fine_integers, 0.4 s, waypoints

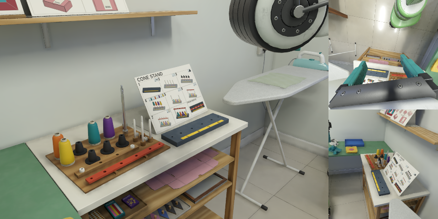R 308 -449 1275, 0 0 -100, 0 100 0, 94. Base. Camera 273 457 1396, 45 -81 -38, -88 -48 -2
30775,-44906,127542,14,31407,-31,9400,0,0,0

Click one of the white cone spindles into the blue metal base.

30852,-45017,127508,7,31413,-7,9400,4459,-6636,206
